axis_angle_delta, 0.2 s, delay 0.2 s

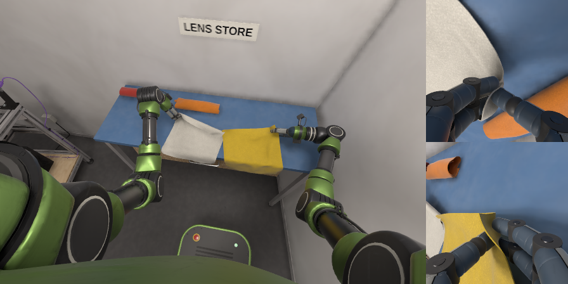R 635 -198 910, 37 70 -61, 35 -72 -60, 0, tips 0 -6 146, 12 3 148, -12 1 146. L 655 292 912, 14 -37 -92, 86 51 -8, 0, tips 0 2 142, 12 -7 146, -12 -7 146. Base. Camera 102 11 1630, 51 9 -86, 17 -99 0

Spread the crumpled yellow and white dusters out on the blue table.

right position: 3.7 -0.1 -2.8; rotation: -0.03 1.00 -0.01 12.5; gripper: 0.1; thumb: 0.0 1.8 -1.0; index: 0.0 -1.7 -0.9; middle: 0.0 -1.3 -0.6
left position: 3.7 0.0 -2.8; rotation: 0.09 0.91 -0.40 2.8; thumb: 0.0 -1.0 -0.5; index: 0.0 1.1 -0.6; middle: 0.0 1.2 -0.6
base: 0.0 0.0 0.0
